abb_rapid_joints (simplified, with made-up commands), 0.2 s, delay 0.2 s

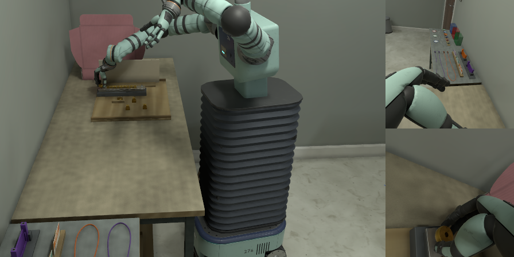R joints 64 57 -66 78 69 -93 125, 606 -366 61, 1 0 -100, 59 -80 0, 18, tips 11 23 105, 18 54 106, 3 53 105. L joints 122 76 -78 123 129 -137 -131, 484 234 458, 76 -17 -63, -2 -97 24, 81, tips 13 10 103, 18 -89 104, 3 -89 105. Torso joints 240. Base. Camera 717 1663 860, -24 -85 -46, -96 26 2
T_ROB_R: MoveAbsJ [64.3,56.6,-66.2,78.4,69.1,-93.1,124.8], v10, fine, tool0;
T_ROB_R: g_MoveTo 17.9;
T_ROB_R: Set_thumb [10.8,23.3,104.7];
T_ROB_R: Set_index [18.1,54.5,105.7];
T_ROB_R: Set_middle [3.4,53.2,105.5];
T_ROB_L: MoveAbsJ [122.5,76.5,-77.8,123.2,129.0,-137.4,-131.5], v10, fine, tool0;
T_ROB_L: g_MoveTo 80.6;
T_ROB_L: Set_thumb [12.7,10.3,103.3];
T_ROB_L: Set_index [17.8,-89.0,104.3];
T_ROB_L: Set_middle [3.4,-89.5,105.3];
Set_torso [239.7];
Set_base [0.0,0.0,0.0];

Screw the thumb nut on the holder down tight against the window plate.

T_ROB_R: MoveAbsJ [64.5,56.3,-66.1,78.0,69.5,-93.6,124.9], v10, fine, tool0;
T_ROB_R: g_MoveTo 18.7;
T_ROB_R: Set_thumb [10.9,21.9,104.7];
T_ROB_R: Set_index [18.0,55.4,105.8];
T_ROB_R: Set_middle [3.3,54.2,105.5];
T_ROB_L: MoveAbsJ [122.4,76.5,-77.8,123.1,128.9,-137.3,-131.6], v10, fine, tool0;
